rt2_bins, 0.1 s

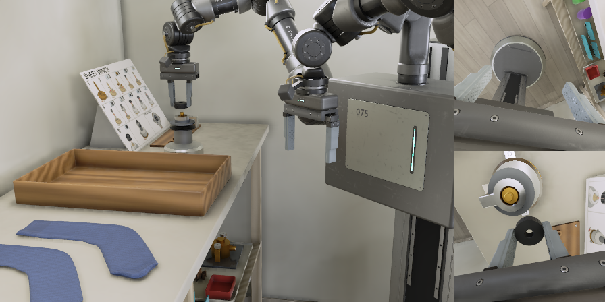R 250 -678 172, 0 -1 -100, 70 -72 1, 41. L 313 -43 169, 0 0 -100, 0 -100 0, 110. Base. Camera 1045 721 468, -55 -79 -27, -82 57 -2

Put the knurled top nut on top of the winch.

0 133 137 129 128 128 136 183 128 128 128 128 128 128 0 128 128 128
